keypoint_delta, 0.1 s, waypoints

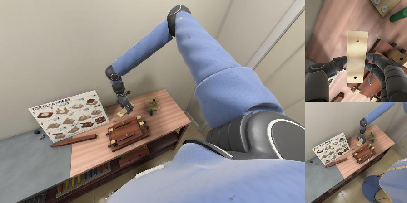R -229 699 521, 0 100 0, 80 0 -60, 45, tips 0 -34 176, 15 33 178, -15 33 178. Base. Head -30 49. Camera 1703, 0 76 66, 100 0 0

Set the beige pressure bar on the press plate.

R505479423504500468499499533t500529490i500476494m500477494 B500500500 E502500
